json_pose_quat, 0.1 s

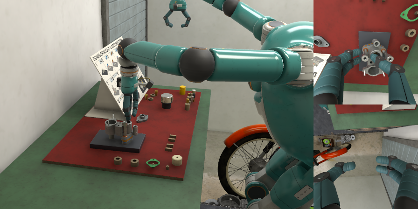R 540 -526 297, 1 0 -100, 100 1 1, 42, tips 0 -30 129, 12 29 130, -12 29 130. L 596 215 116, 0 -1 -100, -2 100 -1, 21, tips 0 19 146, 12 -19 147, -12 -18 147. Base. Camera 303 1259 610, 17 -91 -39, -98 -19 2
{"right": {"position": [0.540, -0.526, 0.297], "rotation": [0.003, 0.704, 0.710, 0.002], "gripper": 0.042, "thumb": [0.000, -0.030, 0.129], "index": [0.012, 0.029, 0.130], "middle": [-0.012, 0.029, 0.130]}, "left": {"position": [0.596, 0.215, 0.116], "rotation": [0.001, -0.008, 1.000, -0.004], "gripper": 0.021, "thumb": [0.000, 0.019, 0.146], "index": [0.012, -0.019, 0.147], "middle": [-0.012, -0.018, 0.147]}, "base": [0.000, 0.000, 0.000]}

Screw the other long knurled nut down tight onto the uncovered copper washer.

{"left": {"position": [0.596, 0.216, 0.116], "rotation": [0.000, 0.035, 0.999, -0.004], "gripper": 0.012, "thumb": [0.000, 0.014, 0.146], "index": [0.012, -0.014, 0.147], "middle": [-0.012, -0.013, 0.147]}}
